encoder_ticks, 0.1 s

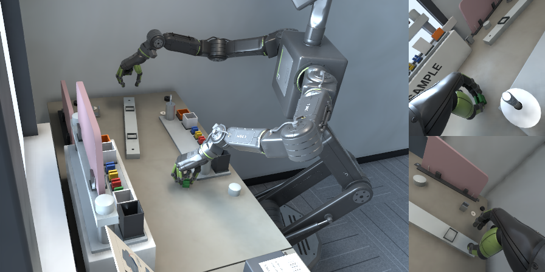R joints 67 27 -49 62 47 -68 15, 687 -221 129, 1 0 -100, 99 15 1, 41, tips 15 19 124, 23 75 126, 7 75 125, -10 40 66, -22 39 59. L joints 88 70 -119 120 33 -46 73, 439 288 26, 0 1 -100, -100 8 0, 18, tips 15 -30 124, 23 -63 125, 6 -63 125, -10 -40 63, -21 -40 56. Torso joints 360. Base. Camera 508 1351 879, -9 -84 -53, -99 4 10
2805,2352,1493,2748,2584,1277,2220,41,15,19,124,23,75,126,7,75,125,-10,40,66,-22,39,59,3053,2840,696,3415,2422,1520,2882,18,15,-30,124,23,-63,125,6,-63,125,-10,-40,63,-21,-40,56,360,0,0,2048

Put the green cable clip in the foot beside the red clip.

2805,2352,1493,2749,2584,1276,2221,41,15,19,124,23,75,125,7,75,125,-10,40,66,-21,39,60,3098,2862,711,3444,2487,1490,2833,3,17,-51,118,22,-51,121,5,-52,121,-10,-40,60,-20,-40,55,360,0,0,2048
